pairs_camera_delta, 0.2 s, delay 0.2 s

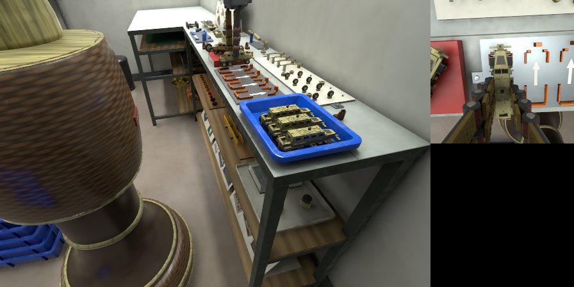R 64 -313 699, 4 78 62, 22 60 -77, 21. Base. Camera 1052, -4 -78 -62

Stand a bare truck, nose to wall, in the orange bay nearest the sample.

position x=-1 y=+4 z=+4 rotation rx=+0.1 ry=+0.0 rz=+0.0 grip=-4 | base forward=+0 left=+0 turn_left=+0.0
